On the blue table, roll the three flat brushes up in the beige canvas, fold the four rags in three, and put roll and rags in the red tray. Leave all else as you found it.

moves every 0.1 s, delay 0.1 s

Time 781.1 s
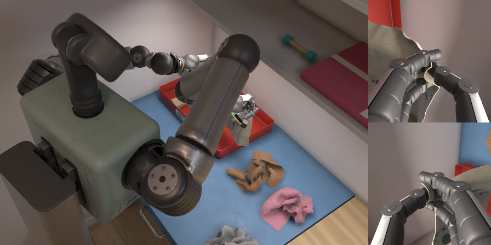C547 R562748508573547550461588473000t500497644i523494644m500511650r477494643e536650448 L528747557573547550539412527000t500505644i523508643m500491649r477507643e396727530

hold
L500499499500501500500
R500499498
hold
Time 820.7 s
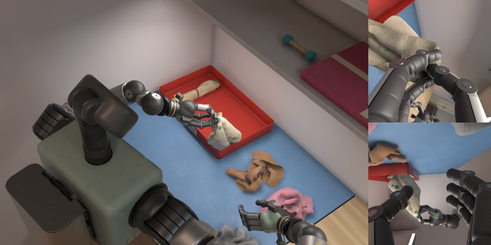C547 R561798438449552569420501440050t500466645i523533647m500533647r477533647e566727323 L530768512590541513540409506000t500505645i523507643m500487648r477506643e401776525

hold
R499498500 L499498500
R499494500e500497501 L499494500e500497498
R499487500e500490501 L498488500e500491498
R498481499e500484500 L498482499e500483499
R498477499e500481500 L498477499e501479501
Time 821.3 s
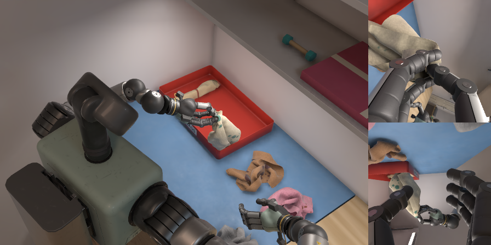C547 R561794438449552569420501441050t500466645i523533647m500533647r477533647e566722323 L530765513590541513540409506000t500505645i523507643m500487648r477506643e401772525

R498473499e500477500 L499471500e504475503
R499473500e500478500 L499473500e503476503
R499477500e500481501 L499478500e501478501
R498478500e501482501 L498479500e500480500
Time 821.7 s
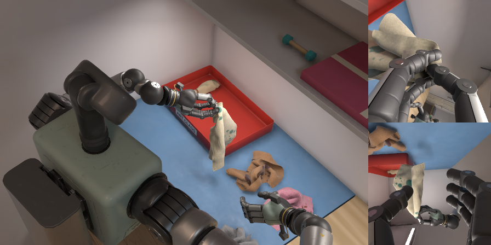C547 R561783438449552569420500441050t500466645i523533647m500533647r477533647e565712323 L530754512590541513540409506000t500505645i523507643m500487648r477506643e402761526

R498478500e500482501 L498478500e500480500
R498478500e500482501 L498478499e500480500
R498479499e500482501 L499479499e500480500
R499479499e500482501 L499479500e500480499
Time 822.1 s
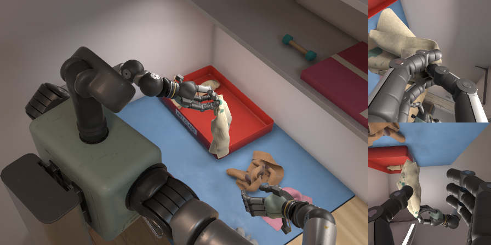C547 R561774438449552569420500441050t500466645i523533647m500533647r477533647e565702323 L530744512590541513540409506000t500505645i523507643m500487648r477506643e402752526

R499479500e501482501 L498478501e499480499
R498478500e500481501 L498478500e500479500
R498477500e500481500 L498478499e500479500
R498478499e500481501 L498478500e500479499
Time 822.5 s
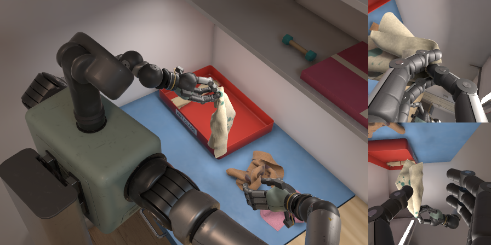C547 R561765438449552569420501441050t500466645i523533647m500533647r477533647e565693323 L530735512590541513540409506000t500505645i523507643m500487648r477506643e402743526

R498481499e501484501 L499481500e498481498
R499486500e501489502 L499487500e497486496
R499494500 L498493500e497493497
R499497500 Le499499499
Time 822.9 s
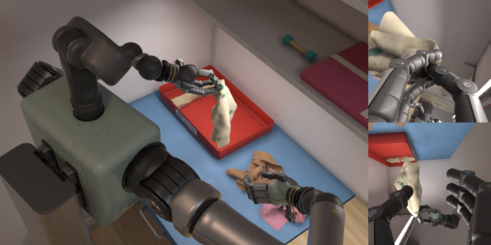C547 R561758438449552569420501440050t500466645i523533647m500533647r477533647e566687323 L530728513590541513541409506000t500505645i523507643m500487648r477506643e401736524

hold
hold
hold
hold
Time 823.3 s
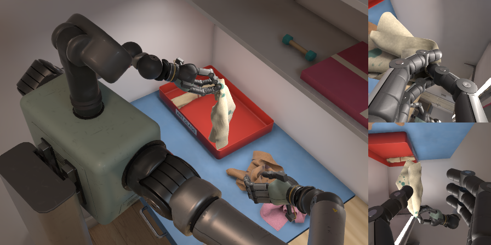C547 R561758438449552569420500440050t500466645i523533647m500533647r477533647e566687323 L530728513590541513540409506000t500505645i523507643m500487648r477506643e401737524

hold
R499502498 L499499495
R499506496500501500500 L500499490500501499500
R500511493 L502498485500502499500
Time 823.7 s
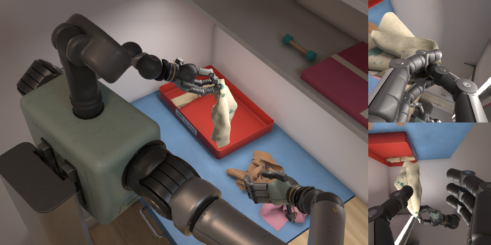C547 R561759437449552569420500441050t500466645i523533647m500533647r477533647e565687323 L530728511590541513540409506000t500505645i523507643m500487648r477506643e402737524

R500514491501502499500 L502497481500502499500
R500515491501502499500 L502497478500502499500
R500515491501502499500 L502497477500503499500
R500515491 L503497479
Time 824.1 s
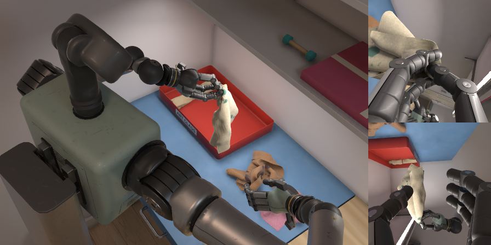C547 R562765434452551571418502443050t500466645i523533647m500533647r477533647e565686322 L532727503591539510539408505000t500505645i523507643m500487648r477506643e406739522

R500515491500502499500 L503498479500502499500
R500515491501502499500 L502498479500503499500
R500515491501502499500 L501498478
R500515491 L502497478500502499500
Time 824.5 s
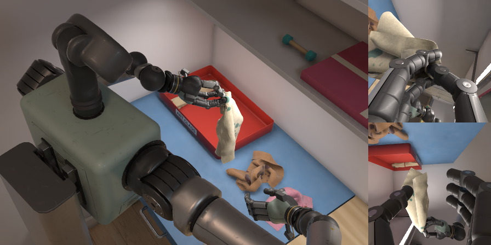C547 R563772430454551573417503445050t500466645i523533647m500533647r477533647e565687322 L534727494592539507538408503000t500505645i523507643m500487648r477506643e411742521

R500515491501502499500 L502497479501503499500
R501515492 L502497479
R500515492500502499500 L502497480500502499500
R499511493 L502498483
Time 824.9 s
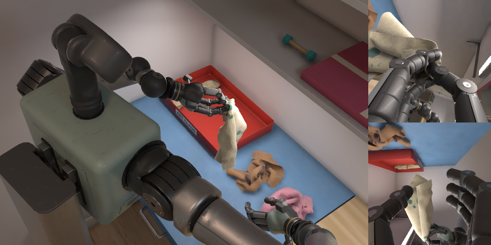C547 R564780426456551574415505447050t500466645i523533647m500533647r477533647e564689322 L536726484593538504538407501000t500505645i523507643m500487648r477506643e417744518

R499507495 L500498488500502500500
R499503497 L499498494
R499501499
hold
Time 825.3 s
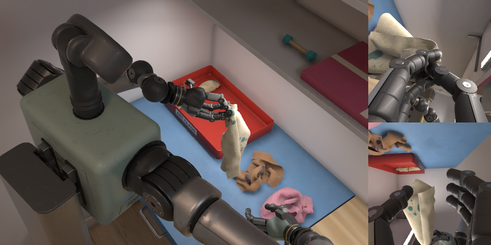C547 R564783424457551575415505448050t500466645i523533647m500533647r477533647e564690322 L537726480593538502538407500000t500505645i523507643m500487648r477506643e419744518

hold
L498499500
hold
hold
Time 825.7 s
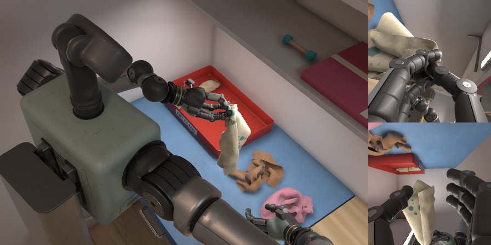C547 R564783424457551575415505448050t500466645i523533647m500533647r477533647e564690322 L537726480593538502538407501000t500505645i523507643m500487648r477506643e419744518

hold
hold
hold
hold
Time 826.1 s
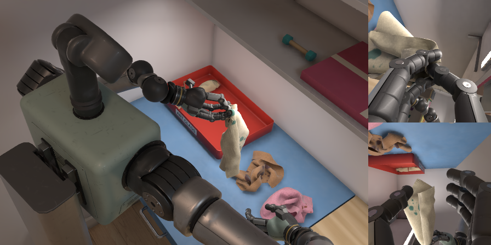C547 R564783424457551575415505448050t500466645i523533647m500533647r477533647e564690322 L537726480593538502538407501000t500505645i523507643m500487648r477506643e419744518

hold
hold
hold
hold
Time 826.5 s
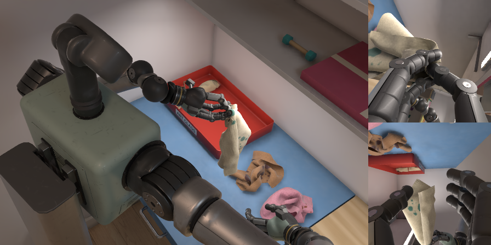C547 R564783424457551575415505448050t500466645i523533647m500533647r477533647e564690322 L537726480593538502538407501000t500505645i523507643m500487648r477506643e419744518

hold
hold
hold
hold
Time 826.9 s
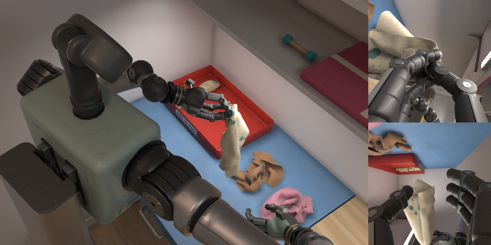C547 R564783424457551575415505448050t500466645i523533647m500533647r477533647e564690322 L537726480593538502538407501000t500505645i523507643m500487648r477506643e419744518

hold
hold
hold
hold
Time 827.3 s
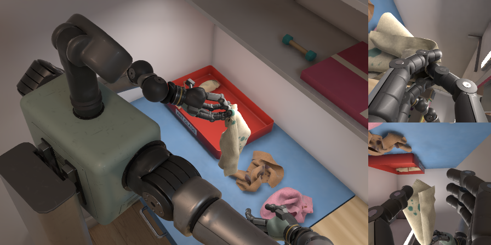C547 R564783424457551575415505448050t500466645i523533647m500533647r477533647e564690322 L537726480593538502538407501000t500505645i523507643m500487648r477506643e419744518

hold
hold
hold
hold
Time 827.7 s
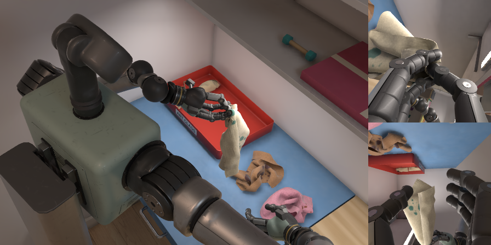C547 R564783424457551575415505448050t500466645i523533647m500533647r477533647e564690322 L537726480593538502538407501000t500505645i523507643m500487648r477506643e419744518

hold
hold
hold
hold
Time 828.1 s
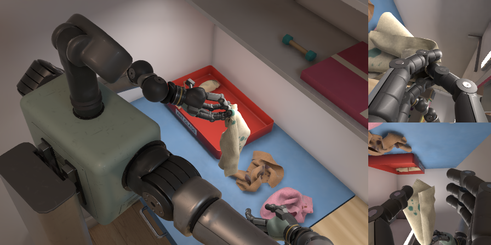C547 R564783424457551575415505448050t500466645i523533647m500533647r477533647e564690322 L537726480593538502538407501000t500505645i523507643m500487648r477506643e419744518

R496498503501503500500 L498499500500497499500
R494498507502506500500 L498499500500495499500
R492497510503509501500 L497499500500492500500
R491496512504511501500 L498499500500490500500
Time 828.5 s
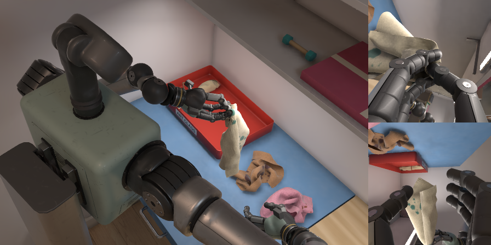C547 R563782427463549579411505455050t500466645i523533647m500533647r477533647e564689321 L536725480592537509537407503000t500505645i523507643m500487648r477506643e421746515

R490496513504513501500 L499499499500489500500
R489497514504513501500 L499498499500488499500e508474524
R490496515505513501500 L498498501500488499500e515450545
R490496515505512501500 L497500504500488500500e522450537
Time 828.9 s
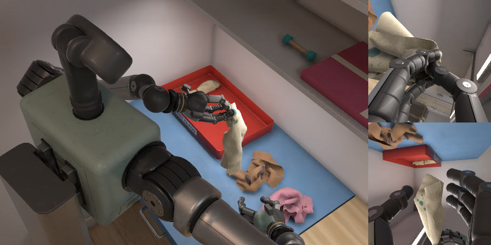C547 R559781433478543588404506473050t500466645i523533647m500533647r477533647e563691321 L536725480590537525536407510000t500505645i523507643m500487648r477506643e425737524

R490496514504512501500 L498499503500489500500e526468517
R489496514504513501500 L498500500500489500500
R490496513504513501500 L498499499500489500500
R490496513504512501500 L498499499500489500500
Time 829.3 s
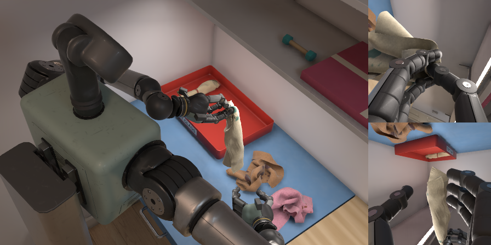C547 R556780440494537593400505492050t500466645i523533647m500533647r477533647e562697320 L536726481584537539534407516000t500505645i523507643m500487648r477506643e435727528

R489496514504512500500 L498499500500489500500
R489497515504513500500 L499499500500488500500
R490497515504513501500 L499499500500488499500
R490496515504512501500 L498499500500489499500
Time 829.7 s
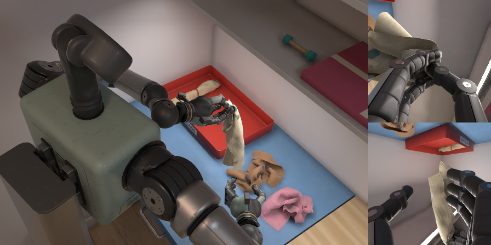C547 R552778446511531594401503511050t500466645i523533647m500533647r477533647e557709320 L536725482576537553530407521000t500504645i523507643m500487648r477506643e445727524

R490496514504512501500 L498499501500489500500
R490496514504512501500 L499499500500489500500
R491497511503510501500 L499499500500491500500e518489496
R493498508502507500500 L499499501500493500500e515480504
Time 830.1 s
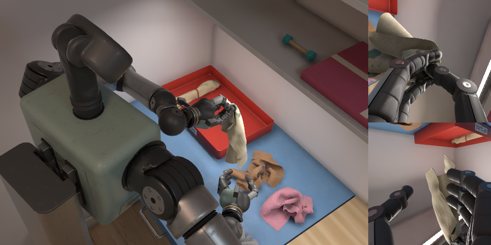C547 R548777452526527593404500527050t500466645i523533647m500533647r477533647e550723321 L536725482567537564527407526000t500504645i523507643m500487648r477506643e453725520

R496499505502504500500
hold
hold
hold
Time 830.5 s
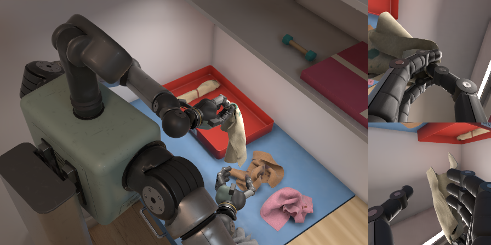C547 R548777453530525592405500531050t500466645i523533647m500533647r477533647e548727321 L536726483565537566526407527000t500504645i523507643m500487648r477506643e455722521

hold
hold
hold
hold
